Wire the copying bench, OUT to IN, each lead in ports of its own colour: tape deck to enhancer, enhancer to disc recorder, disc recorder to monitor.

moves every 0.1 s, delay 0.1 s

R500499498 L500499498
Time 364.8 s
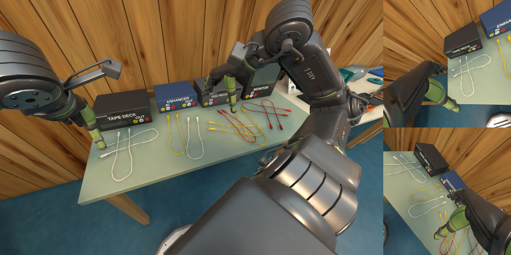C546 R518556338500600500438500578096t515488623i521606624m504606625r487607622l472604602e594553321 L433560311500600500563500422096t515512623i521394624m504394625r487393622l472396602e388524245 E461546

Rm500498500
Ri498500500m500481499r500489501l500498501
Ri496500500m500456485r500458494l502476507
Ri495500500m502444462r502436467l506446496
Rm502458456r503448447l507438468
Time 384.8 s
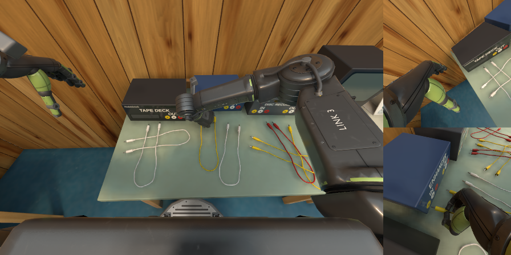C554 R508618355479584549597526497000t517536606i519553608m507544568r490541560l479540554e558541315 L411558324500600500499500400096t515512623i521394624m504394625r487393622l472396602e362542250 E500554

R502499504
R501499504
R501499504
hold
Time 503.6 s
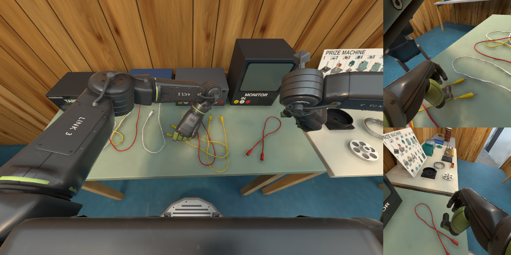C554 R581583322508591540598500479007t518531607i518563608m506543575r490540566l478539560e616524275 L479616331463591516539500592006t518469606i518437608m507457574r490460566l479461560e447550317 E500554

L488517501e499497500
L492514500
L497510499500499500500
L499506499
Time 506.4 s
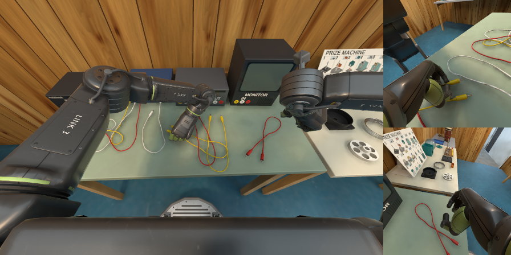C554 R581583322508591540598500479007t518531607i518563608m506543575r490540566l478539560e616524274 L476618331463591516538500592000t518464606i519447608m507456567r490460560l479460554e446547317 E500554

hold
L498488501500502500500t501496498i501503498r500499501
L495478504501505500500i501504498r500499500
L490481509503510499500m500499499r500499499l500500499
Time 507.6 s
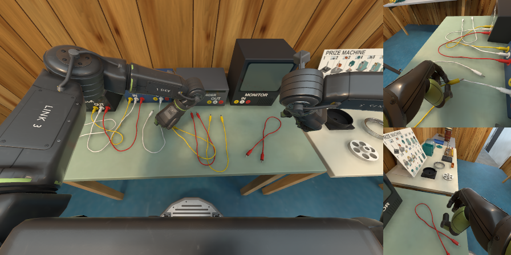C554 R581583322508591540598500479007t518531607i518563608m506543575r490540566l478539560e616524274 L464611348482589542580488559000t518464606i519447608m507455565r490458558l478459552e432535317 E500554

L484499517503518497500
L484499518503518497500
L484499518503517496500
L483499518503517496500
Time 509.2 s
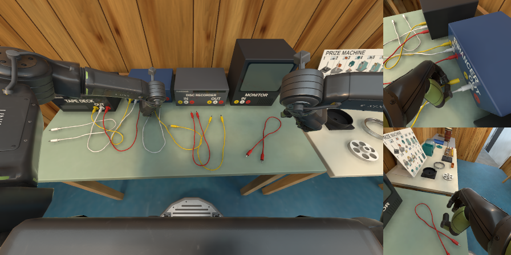C554 R582583322508591540598500479007t518531607i518563608m506543575r490540566l478539560e616524274 L450617372523585548597474500000t518464606i519447608m507455564r490457557l478458551e411535311 E500554

L497499501499499500500
L495498504498498500500
L497498505499498500500
L499499504
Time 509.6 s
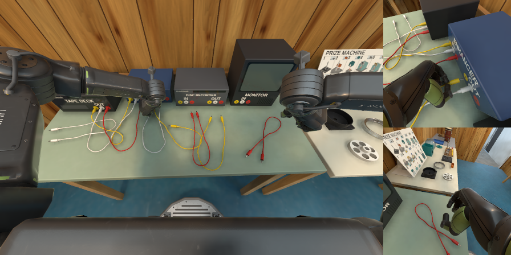C554 R582583322508591540598500479007t518531607i518563608m506543575r490540566l478539560e616524274 L449617373522585547597474503000t518464606i519447608m507455564r490457557l478458551e412535312 E500554

L499499504
L499499504
hold
hold
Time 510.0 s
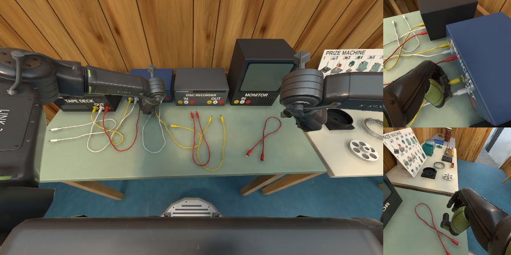C554 R582583322508591540598500479007t518531607i518563608m506543575r490540566l478539560e616524274 L449617375521585547597474503000t517464606i519447608m507455564r490457557l478458551e412536312 E500554

Lt501495497i501505497
Lt501494497i501506497m500500499
Lt501493497i501507496
Lt501492496
Lt501491496i501508495
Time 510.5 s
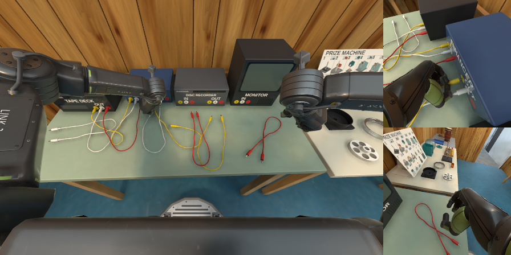C554 R582583322508591540598500479007t518531607i518563608m506543575r490540566l478539560e616524274 L449617375521585548597474503000t517463606i519447608m507455563r490457557l478458551e412536312 E500554

Lt501492496r500500499
Lt501491495i502509495
L499497501502500500500
L499496503503500500500
L499497504
L500498506
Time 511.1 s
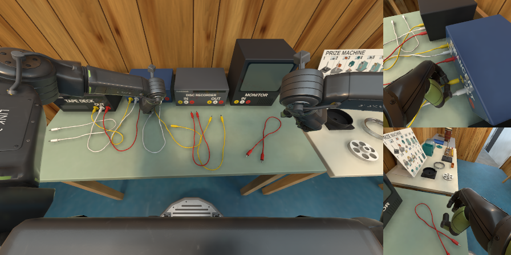C554 R582583322508591540598500479007t518531607i518563608m506543575r490540566l478539560e616525275 L449617376521584550597474503000t517463606i519447608m507455563r490457556l478458551e412535312 E500554

L501498507
L501498507
L500497508
L500497508
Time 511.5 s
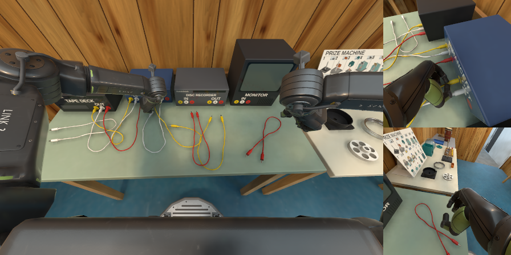C554 R582583323508591540598500479007t518531607i518563608m506543575r490540566l478539560e616525275 L449617378521584549597474503000t517463606i519447608m507455563r490457556l478458551e413536313 E500554

hold
hold
hold
L500499501
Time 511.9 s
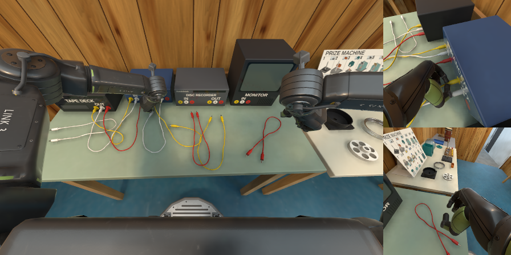C554 R582583323508591540598500479007t518531607i518563608m506543575r490540566l478539560e616525275 L450617379521584550597474503000t517463606i519447608m507455563r490457556l478458551e414536313 E500554

L500499499500500500500
L500499497
L500499496
L500499496t502492496i502508495m500499499l500500499
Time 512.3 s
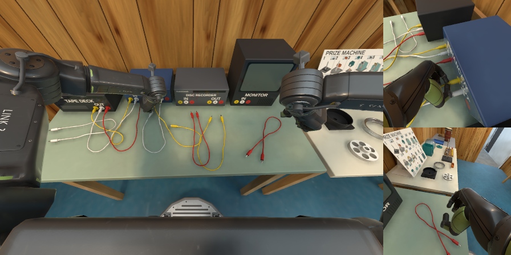C554 R582583322508591540598500479007t518531607i518563608m506543575r490540566l478539560e616524274 L449617378521584550597474503000t517463606i519447608m507455563r490457556l478458551e413536312 E500554

Lt501493497i501507496
Lt501492496i501508495
Lt500491496i500509494
Lt500491495i502509494l501500500
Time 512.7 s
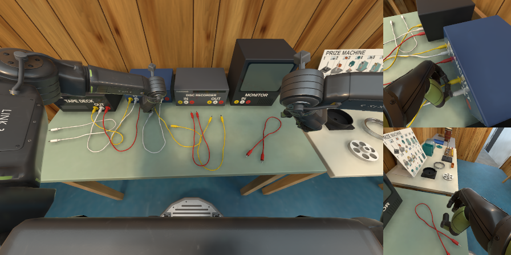C554 R582583322508591540598500479007t518531607i518563608m506543575r490540566l478539560e616524274 L449617377521584549597474503000t518463606i519447609m507454562r490457556l478458551e413536312 E500554

hold
Lt500491495
Lt500494497i501505496m500501503r500501502l500501501
L500498497t500501499i500497498m499501506r500501503l501501503
L500496495t499505500i498491499m499502509r500502508l501502507
L499493493t499506500i499490499m500500506r500501505l500501505
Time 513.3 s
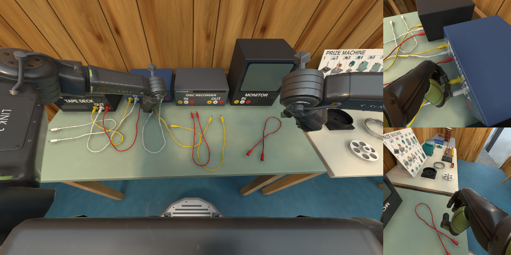C554 R582583322508591540598500479007t518531607i518563608m506543575r490540566l478539560e616524274 L450616377521584549597474503000t518463606i519445607m506456567r490458558l478459552e413535312 E500554

L498488489i498493501m500500503l500501503
L497483484m500500502r500500502l500500502
L493478476499499501500m500500502
L488475470499499502500m500500502
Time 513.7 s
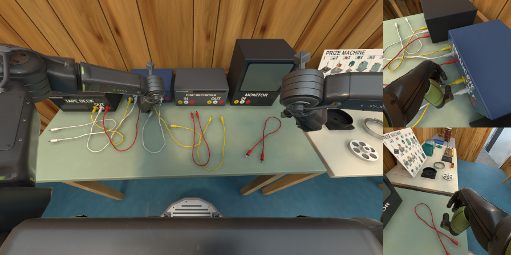C554 R582583322508591540598500479007t518531607i518563608m506543575r490540566l478539560e616524274 L449611371521584549597474503007t517469606i518437608m506456572r490459563l478461557e408530309 E500554

L480476467498498504500m500500502r500500502l500500502e481478484
L474478467498497505500i500501500
L472479466498497506500
L471480466497497506500r500501501
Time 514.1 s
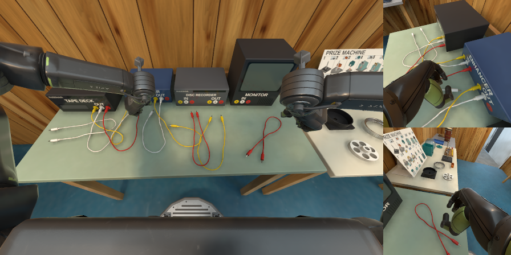C554 R582582322508591540598500479007t518531607i518563608m506543575r490540566l478539560e616524274 L439600357514587548598480507007t517469606i518437608m506456574r490459566l478461560e399522301 E500554

L471480466497497506500
L471480466497497506500
L471480466497496506500
L472480467497496506500
